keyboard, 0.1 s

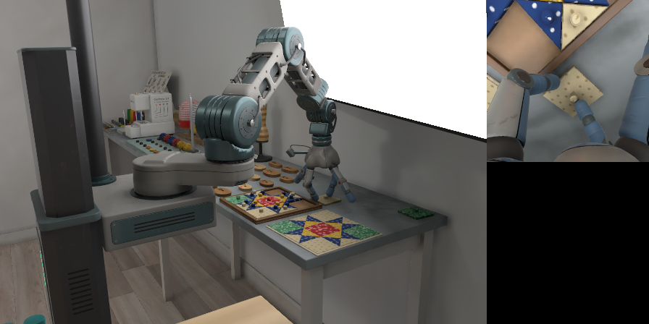R 236 436 1303, 3 100 2, 84 -4 54, 37, tips 0 -28 158, 124 0 138, 0 28 158, -124 0 138. Base. Camera 465, -1 24 97, 100 3 0

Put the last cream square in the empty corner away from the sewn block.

> f1
